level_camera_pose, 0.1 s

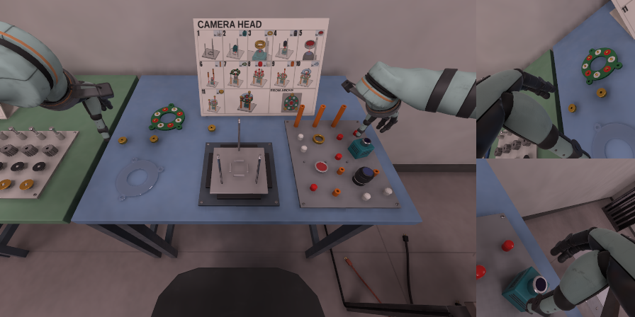R 377 416 390, 0 100 0, 95 0 30, 62, tips 13 2 105, 20 76 106, 5 76 105. L -285 304 316, 0 100 0, 34 0 -94, 81, tips 13 10 103, 18 -89 104, 3 -90 105. Base. Head 0 48. Camera 509, 0 82 58, 100 0 0
R594604348500600500595500530062t500500500i500500500m500500500 L429576329500600500534500406081t500500500i500500500m500500500 B500500500 E500500

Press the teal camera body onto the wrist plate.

R595605348500600500596500528062m500501500
